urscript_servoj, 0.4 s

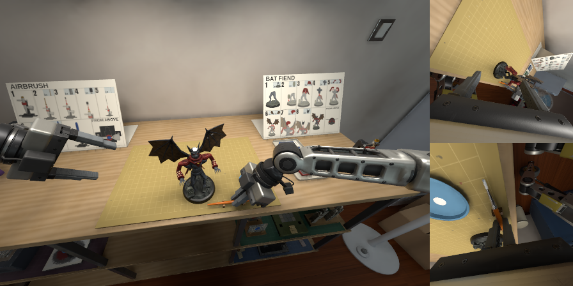R joints 75 48 -97 117 89 -52 147, 352 -66 27, -6 51 -86, -99 -12 0, 8. L joints -21 72 36 128 105 -71 -119, 363 278 196, 39 -59 -71, 38 -60 71, 85. Torso joints 391. Base. Head 0 40. Camera 125 0 454, 76 0 -64, 0 -100 0
servoj([1.3089, 0.8441, -1.6889, 2.0418, 1.5587, -0.9012, 2.5643]) # right
rq_move(237) # right
servoj([-0.3732, 1.2509, 0.6333, 2.2318, 1.8411, -1.2441, -2.0719]) # left
rq_move(57) # left
set_torso([0.391])
set_base([0.000, 0.000, 0.0000])
set_head([0.0009, 0.7008])

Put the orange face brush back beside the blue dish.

servoj([1.3059, 0.8474, -1.6886, 2.0419, 1.5581, -0.8985, 2.5598]) # right
rq_move(200) # right
set_base([0.000, 0.000, -0.0004])
